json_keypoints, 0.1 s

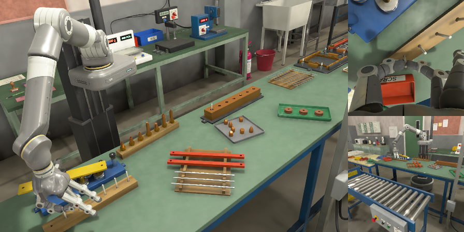R 375 -529 63, 5 3 -100, 82 57 6, 0, tips 0 -14 157, 30 116 164, 0 10 159, -30 116 164. Base. Camera 1134 -834 801, -53 68 -50, 82 57 -9
{"arm": {"points": [368.8, -532.8, 183.3, 366.3, -534.6, 62.9, 382.8, -523.3, 64.1], "thumb": [0.0, -13.7, 157.0], "index": [30.3, 116.3, 163.7], "middle": [0.0, 9.7, 159.2], "ring": [-30.3, 116.3, 163.7]}, "base": [0.0, 0.0, 0.000]}

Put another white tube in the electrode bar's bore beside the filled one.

{"arm": {"points": [368.4, -533.0, 191.6, 365.9, -534.9, 71.2, 382.4, -523.6, 72.4], "thumb": [0.0, -8.8, 154.6], "index": [30.3, 108.4, 169.2], "middle": [0.0, 1.9, 155.1], "ring": [-30.3, 108.4, 169.1]}}
